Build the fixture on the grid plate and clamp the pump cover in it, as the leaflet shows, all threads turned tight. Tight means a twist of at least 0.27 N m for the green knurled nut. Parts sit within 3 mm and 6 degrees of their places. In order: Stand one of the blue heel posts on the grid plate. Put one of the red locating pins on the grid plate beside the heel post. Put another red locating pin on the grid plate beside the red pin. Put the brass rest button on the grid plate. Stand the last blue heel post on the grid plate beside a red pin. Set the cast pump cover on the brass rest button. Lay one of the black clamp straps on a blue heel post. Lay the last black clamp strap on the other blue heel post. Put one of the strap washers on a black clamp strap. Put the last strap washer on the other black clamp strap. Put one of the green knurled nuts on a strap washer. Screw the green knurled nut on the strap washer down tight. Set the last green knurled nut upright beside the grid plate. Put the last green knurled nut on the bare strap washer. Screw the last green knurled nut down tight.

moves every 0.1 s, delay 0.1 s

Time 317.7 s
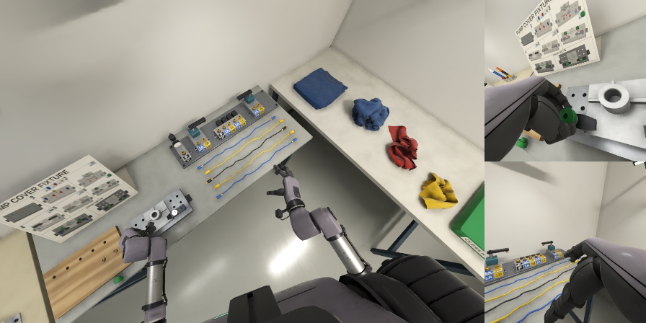C568 R534670294452575545533467589096t515488623i526605624m505606625r484606622l460602603e600635186 L384707240500600499595500469027t516474624i522432625m505432625r489460559l473462555e440645158

L500500499500529500500l500499498
L500500499500529500500r500499499l500499498
L500500499500530500500
L500500499500530500500
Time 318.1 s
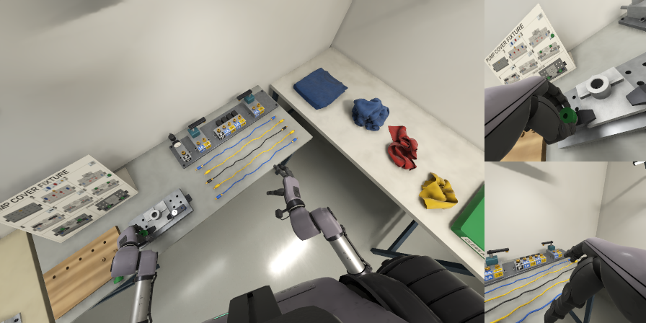C568 R534670294452575545533467589096t515488623i526605624m505606625r484606622l460602603e600635186 L385707240500600499573500432027t515474624i522432625m505432625r488459557l473461552e431638149

L500500499501528499500
L500500500501518499500r500499499l500499499
hold
L500500500500501500500
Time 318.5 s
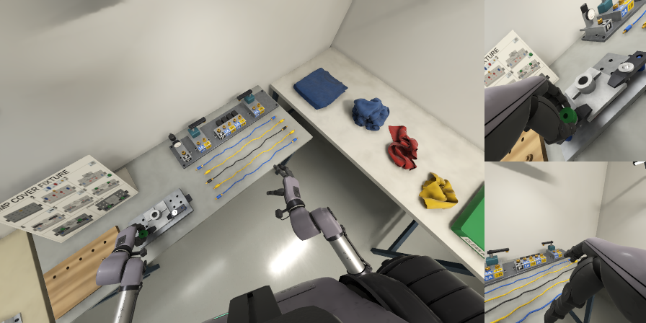C568 R534670294452575545533467589096t515488623i526605624m505606625r484606622l460602603e600635186 L385707240500600500544500410027t516474624i522432625m505432625r488458556l472461551e421632145

hold
L500500500500502500500
L500500500500511500500
L500500500500521500500
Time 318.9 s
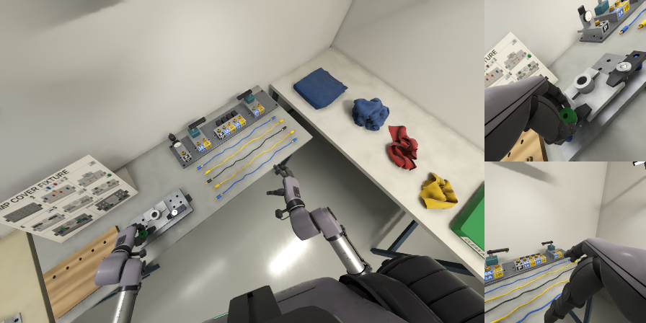C568 R534670294453575545533467589096t515488623i526605624m505606625r484606622l460602603e600635185 L385707240500600500540500409027t516474624i522432625m505432625r488457555l472460551e420631145

L500500500500525500500
L500500500500524500500
L500499500500515500500
L500499500500506499500
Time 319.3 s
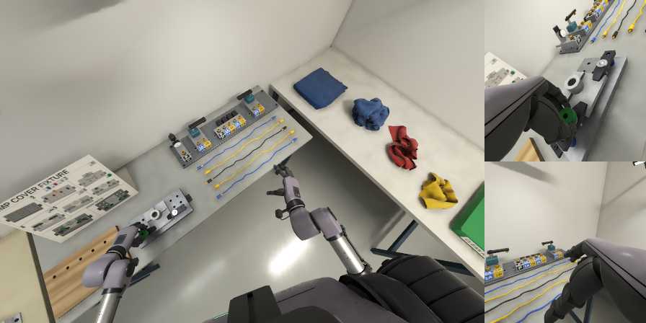C568 R534670294452575545533467589096t515488623i526605624m505606625r484606622l460602603e600635186 L385707240500600500508500400027t516474624i522432625m505432625r488457555l472460551e411625145

hold
hold
L500500500500511500500
L500500500500522500500t501465485
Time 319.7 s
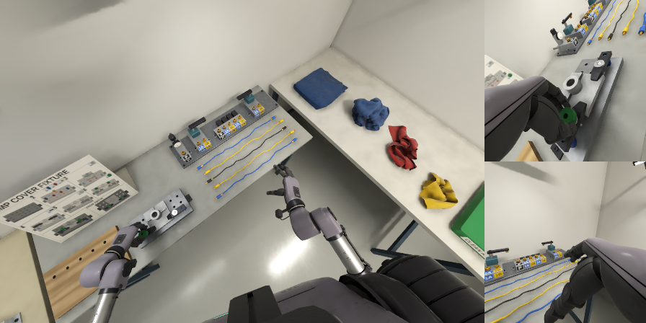C568 R534670294453575545533467589096t515488623i526605624m505606625r484606622l460602603e600635186 L385707240500600500505500400027t516474624i522432625m505432625r488457555l472460551e409624146

L500500500500526500500
L500500500500524500500
L500500500500516500500
hold
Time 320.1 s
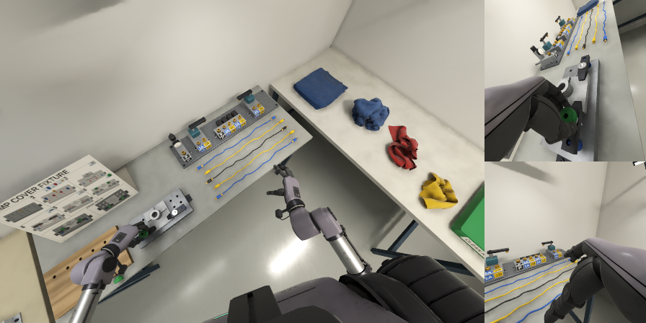C568 R534670294452575545533467589096t515488623i526605624m505606625r484606622l460602603e600635185 L384707240500600500471500404027t518474624i522432625m505433625r488457555l472460551e401620150

Lt497465485i499519494m500517493
hold
L501500500500503500500
L501500500500510500500
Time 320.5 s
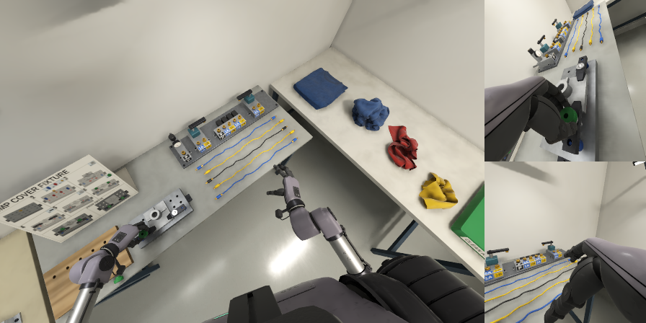C568 R534670294453575545533467589096t515488623i526605624m505606625r484606622l460602603e600635185 L384707240500600500469500405027t518474624i522432625m505433625r488457555l472460551e400619151

L501499500500516500500
L501499500500513499500
Lt496465485
hold
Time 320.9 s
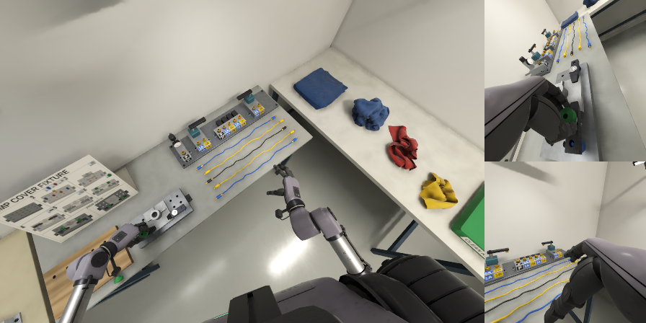C568 R534670294453575545533467589096t515488623i526605624m505606625r484606622l460602603e600635185 L385707239500600500455500411026t518474624i522432625m505433625r488457555l472460551e398619153

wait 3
L499499501t495465485
hold
hold
L499499501500510501500
L499499501500517500500
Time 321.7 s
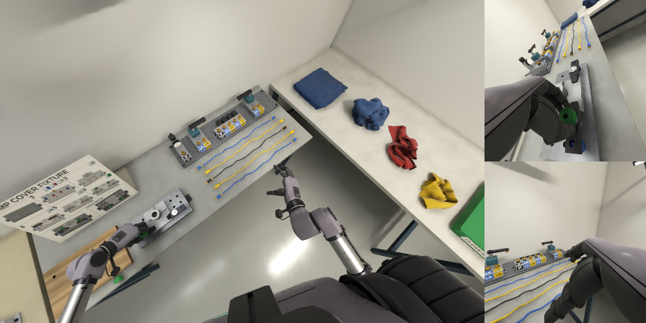C569 R531669294452575545532467589096t515488623i526605624m505606625r484606622l460602603e598635186 L382706239501600500455500411026t511474623i522432625m505432625r488457555l472460551e395618154

L500499501500513500500t503466486
hold
hold
L501499500500510500500
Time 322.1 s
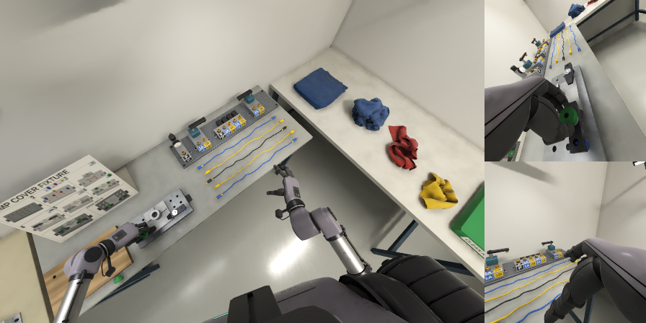C568 R534670294453575545533467589096t515488623i526605624m505606625r484606622l460602603e600635185 L384707240500600500442500419027t512474623i522431625m505433625r488457555l472460551e397620157

L501499500500518500500
L501500500500514499500
L502500498t507467487i499521493m500515494
hold
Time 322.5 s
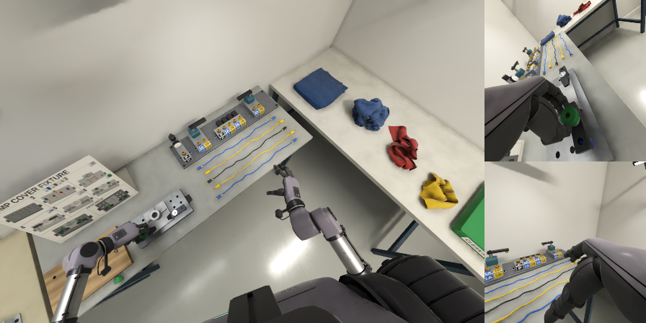C568 R534670294452575546533467589096t515488623i526605624m505606625r484606622l460602603e600635185 L384707240500600501430500429024t508472623i522431625m505435625r488457555l472460551e397622160

L503500497499501500500t509467487m500514494
hold
L503500497t510467487
L503500497499502499500
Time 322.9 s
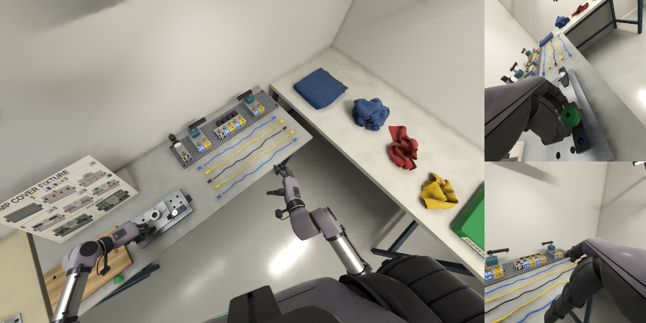C568 R534670294452575545533467589096t515488623i526605624m505606625r484606622l460602603e600635185 L384707240500600501429500430024t509473623i522431625m505435625r488457555l472460551e397622160

L503500497499509499500
L503500497499515500500t510466486m500513494
L503500496499512500500
hold
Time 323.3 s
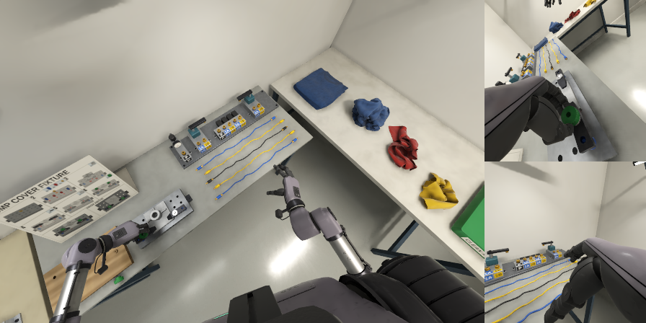C568 R534670294452575546533467589096t515488623i526605624m505606625r484606622l460602603e600635185 L383707240499600500421500438024t512473623i522431625m505436625r488457555l472460551e397624163

hold
Lt505473491i499517495m500509496
Lt501491498i500506499m500503499
Lt500501500i500499500m500499500
hold
Li500499500m500499500
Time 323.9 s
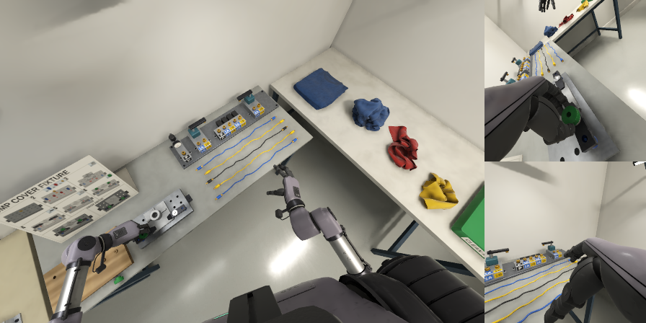C568 R534670294452575546533467589096t515488623i526605624m505606625r484606622l460602603e600635185 L384707240499600500419500442027t513475624i523430626m505436625r488457555l472460551e397625164

Lt501499500i500499500
Lt501501500i500497500m500499499
Lt502505500i501494500m500493499r500501503l500501502
Lt502507500i501494500m500490499r500501505l500501504
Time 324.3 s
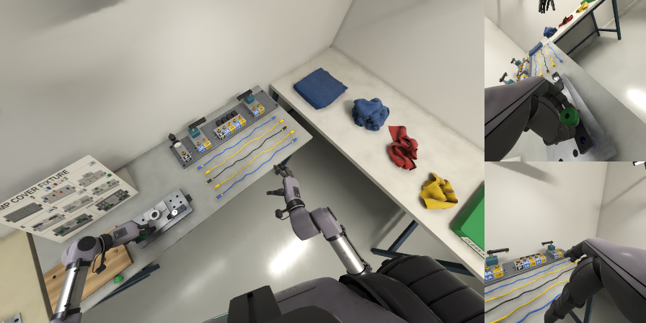C568 R534670294452575545533467589096t515488623i526605624m505606625r484606622l460602603e600635185 L384706240500600500418500442032t513477624i523428626m505432626r488457555l472460551e397625164

L500500499500500500500t502505500i500496500m500491499r500501505l500501505
Lt500502500i500499500m500497500r500501505l500501505
Lt500499501i500502500r500501505l500501504
Lm500502501r500501505l500501504
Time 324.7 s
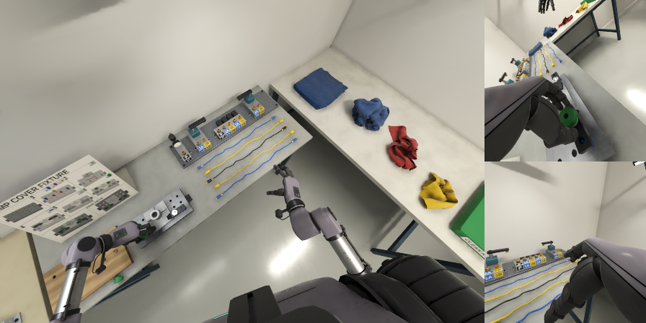C568 R534670294453575545533467589096t515488623i526605624m505606625r484606622l460602603e600635185 L384707239500600500418500442045t515483624i523423626m505423625r488459561l473461556e397624164

hold
hold
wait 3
L500501500
hold
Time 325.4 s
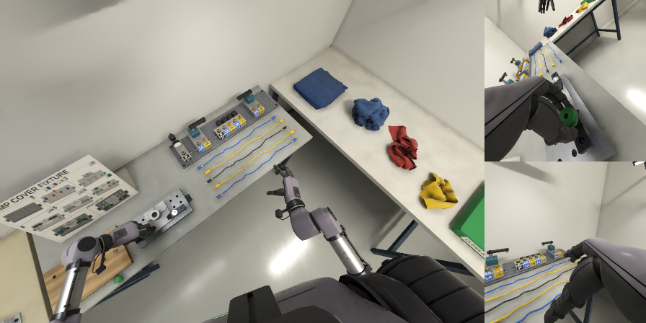C568 R534670294453575545533467589096t515488623i526605624m505606625r484606622l460602603e600635185 L384707239500600500418500442042t515482625i523425626m505425625r489460566l473462560e397624164

hold
hold
L500500500500478500500
L500500500500456500500
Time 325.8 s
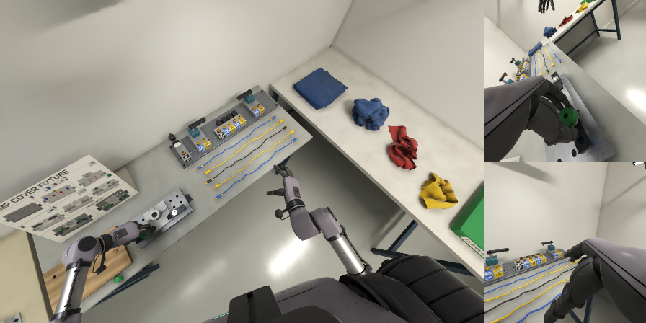C568 R534670294453575545533467589096t515488623i526605624m505606625r484606622l460602603e600635185 L384707240500600500421500439042t515482625i523425626m505425625r489460566l473462560e397625164

L501500498500451500500
L501500500500455500500
L502500501501456500500
L502499501501457501500
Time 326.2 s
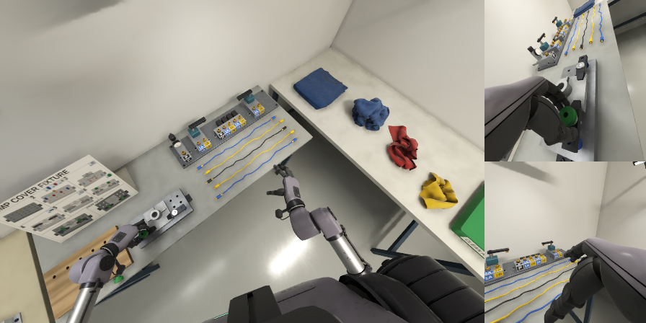C568 R534670294452575545533467589096t515488623i526605624m505606625r484606622l460602603e600635186 L384707239500600498478498403042t515482625i523425626m505425625r489460566l473462560e400619151

L502499501501460501500
L501499502502474501500
L500500501501489501500
hold
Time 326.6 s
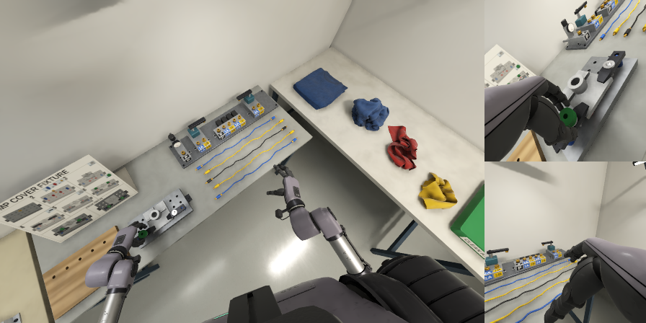C568 R534670294453575545533467589096t515488623i526605624m505606625r484606622l460602603e600635185 L385707240500600500524500403042t515482625i523425626m505425625r489460566l473462560e413627145

L500500500t500498500i500502500m500502500
Lt500494500i499506500m500505500
Lm500505500
Lt500494500i499506500m500505500
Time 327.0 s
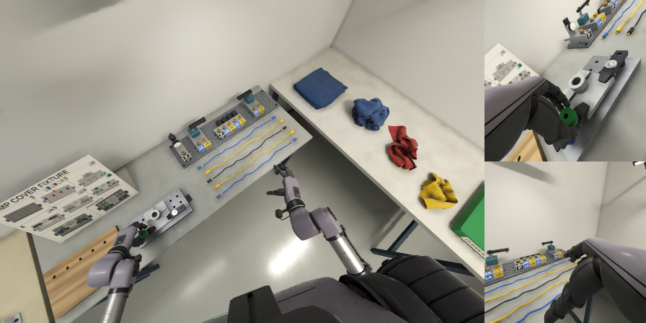C568 R534670294453575545533467589096t515488623i526605624m505606625r484606622l460602603e600635185 L385707240500600500525500403035t515479625i523428626m505428626r489460566l473462560e414628145

Lt500494500i499506500m500505500
Lt500499500i500501500m500506500
Lt501485496i499508498m500506498r500500499l500500499
Lt503470489i499515495m500512494r500500497l500500497
L500500499500503500500t504459482i498520493m500518491
L500500500500513500500t504461483r500500497
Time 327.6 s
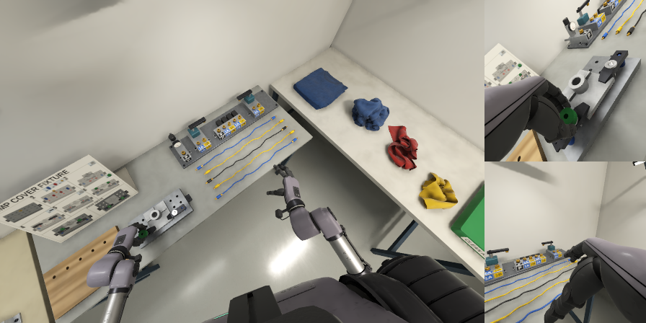C568 R534670294453575545533467589096t515488623i526605624m505606625r484606622l460602603e600635185 L385707240500600500525500403028t515475625i522432626m505431626r489460565l473462558e414628145

L499500500500525500500i498522493m500520492r500500497l500500498
L499500500500531500500m500519492l500500498
L500500500500530500500t500462483i498523492r500500497l500500498
L502500500500519499500t498462483m500517493r500499497l500500498
